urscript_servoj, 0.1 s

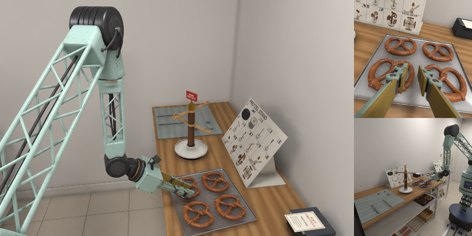R joints 23 53 133 -125 57 6, 560 -482 59, 10 -79 -60, -99 -14 1, 29. Torso joints 155. Base. Camera -290 -339 862, 88 -11 -47, -13 -99 -2
servoj([0.4071, 0.9309, 2.3255, -2.1764, 0.9909, 0.1093])
rq_move(213)
set_torso([0.155])
set_base([0.000, 0.000, 0.0000])

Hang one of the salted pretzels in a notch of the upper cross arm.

servoj([0.4255, 0.9636, 2.3073, -2.2085, 1.0013, 0.1259])
set_base([0.000, 0.000, 0.0002])
